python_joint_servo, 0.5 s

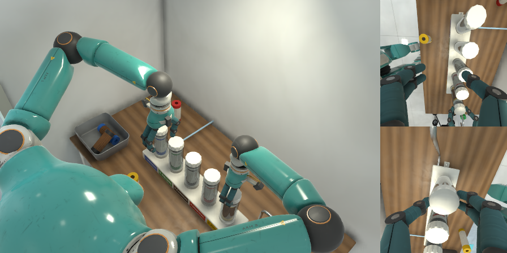R joints 99 72 -92 116 -83 73 62, 411 -216 205, 0 1 -100, -100 -2 0, 47, tips 0 -32 144, 12 32 146, -12 32 146. L joints 112 49 -79 112 -72 85 73, 375 48 312, 1 0 -100, 98 -22 1, 70, tips 0 44 145, 12 -43 147, -12 -43 147. Torso joints 479. Base. Camera -143 -412 1128, 56 38 -73, 60 -80 4
right.servo_j([1.731, 1.249, -1.606, 2.030, -1.446, 1.269, 1.082])
right.gripper.move(0.047)
right.move_thumb(0.000, -0.032, 0.144)
right.move_index(0.012, 0.032, 0.146)
right.move_middle(-0.012, 0.032, 0.146)
left.servo_j([1.952, 0.857, -1.387, 1.947, -1.258, 1.485, 1.267])
left.gripper.move(0.070)
left.move_thumb(0.000, 0.044, 0.145)
left.move_index(0.012, -0.043, 0.147)
left.move_middle(-0.012, -0.043, 0.147)
torso.move(0.479)
base.move(0.000, 0.000, 0.000)

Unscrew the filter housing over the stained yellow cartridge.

right.servo_j([1.686, 1.254, -1.553, 2.037, -1.466, 1.296, -0.067])
right.gripper.move(0.032)
right.move_thumb(0.000, 0.007, 0.127)
right.move_index(0.012, 0.001, 0.136)
right.move_middle(-0.012, 0.000, 0.136)
left.servo_j([1.946, 0.853, -1.391, 1.944, -1.260, 1.482, 1.265])
left.move_thumb(0.000, 0.044, 0.146)
torso.move(0.480)
